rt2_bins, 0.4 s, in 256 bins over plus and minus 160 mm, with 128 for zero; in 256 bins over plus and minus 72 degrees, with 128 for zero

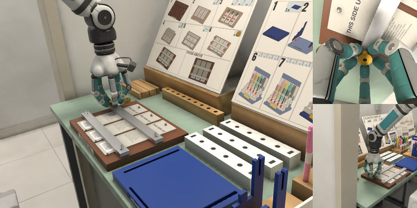R 512 5 50, 0 -1 -100, -85 53 -1, 28, tips 0 -22 146, 21 -7 146, 13 18 147, -13 17 147, -21 -7 147. Base. Camera 205 -822 392, 45 81 -39, 85 -52 -9

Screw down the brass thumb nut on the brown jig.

0 128 129 128 128 128 157 211 128 128 128 128 128 128 128 128 128 128 128 128 128 128 128 128 128 128
